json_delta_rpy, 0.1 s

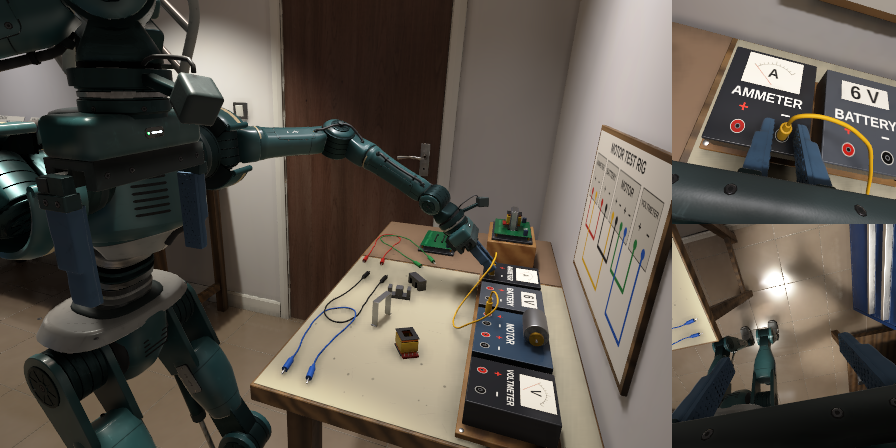R 375 -314 357, 0 0 -100, 0 -100 0, 110. L 660 448 81, 71 0 -71, 0 -100 0, 22. Base. Camera 639 -561 500, -34 88 -32, 93 36 1

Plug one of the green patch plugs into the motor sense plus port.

{"left": {"position": {"x": -12.6, "y": 0.4, "z": 12.6}, "rotation": {"roll": -0.4, "pitch": 0.1, "yaw": 0.4}}}
